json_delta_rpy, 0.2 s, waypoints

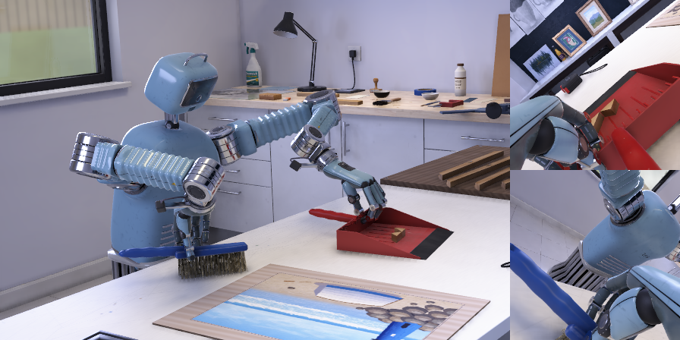R 456 -302 58, 3 1 -100, -84 55 -3, 34, tips 17 59 128, 25 109 128, 6 109 128, -11 108 123, -28 106 106. L 595 179 40, 1 0 -100, -99 -12 -1, 0, tips 16 -79 124, 23 -94 126, 6 -93 125, -12 -91 121, -28 -92 106. Camera 1758 -1559 598, -64 74 -20, 76 65 -5

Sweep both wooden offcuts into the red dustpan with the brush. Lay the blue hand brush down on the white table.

{"right": {"position": {"x": -0.1, "y": 0.0, "z": 1.0}, "rotation": {"roll": 0.1, "pitch": -0.1, "yaw": 0.0}, "grip": 0.17, "thumb": {"thumb_x": 0.9, "thumb_y": 15.9, "thumb_z": -2.0}, "index": {"index_x": -1.9, "index_y": -14.0, "index_z": -3.2}, "middle": {"middle_x": -0.1, "middle_y": -8.9, "middle_z": -3.0}, "ring": {"ring_x": 0.2, "ring_y": -5.0, "ring_z": -1.1}, "little": {"little_x": 0.1, "little_y": -0.1, "little_z": 0.0}}, "left": {"position": {"x": 0.1, "y": -8.2, "z": -0.4}, "rotation": {"roll": 0.2, "pitch": 0.5, "yaw": 9.5}, "thumb": {"thumb_x": 0.8, "thumb_y": -14.7, "thumb_z": -5.0}, "index": {"index_x": -1.5, "index_y": 11.9, "index_z": -5.1}, "middle": {"middle_x": -0.7, "middle_y": 5.2, "middle_z": -1.6}, "ring": {"ring_x": 0.3, "ring_y": 4.6, "ring_z": -2.2}, "little": {"little_x": 0.8, "little_y": -0.1, "little_z": -0.8}}}
